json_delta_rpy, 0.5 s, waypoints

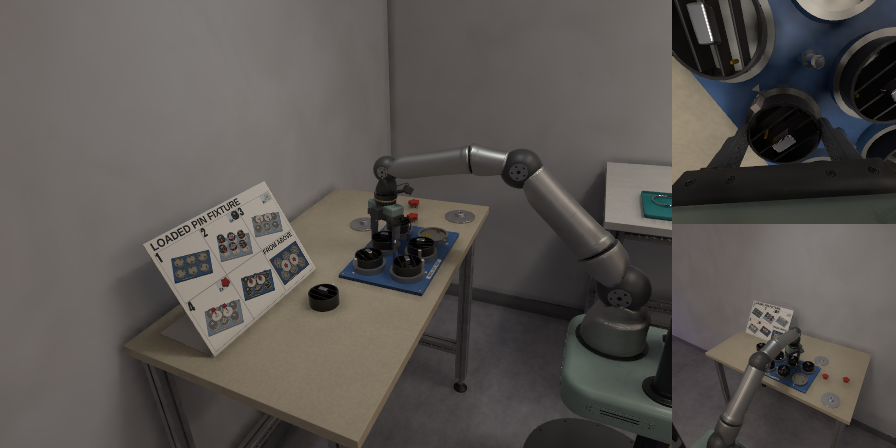R 672 3 47, 3 7 -100, -91 40 0, 81. Base. Camera 162 1132 699, 47 -77 -43, -87 -48 -8

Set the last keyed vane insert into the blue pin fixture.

{"arm": {"position": {"x": 0.1, "y": -0.1, "z": 12.6}, "grip": 0.86}}
